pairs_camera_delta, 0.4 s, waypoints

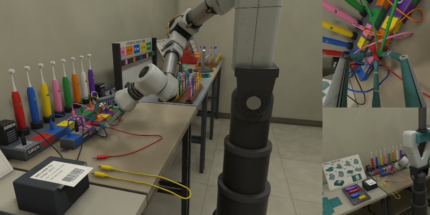R -242 63 939, -73 54 42, 62 78 6, 21, tips 0 -19 200, 14 8 200, -14 8 200. Base. Camera 391, -1 -95 -31

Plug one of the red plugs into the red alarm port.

position x=+0 y=+1 z=+0 rotation rx=+0.0 ry=-0.1 rz=+0.1 grip=-18 thumb thumb_x=+0 thumb_y=+9 thumb_z=-3 index index_x=-10 index_y=-5 index_z=-4 middle middle_x=+11 middle_y=-5 middle_z=-4 | base forward=+0 left=+0 turn_left=+0.0
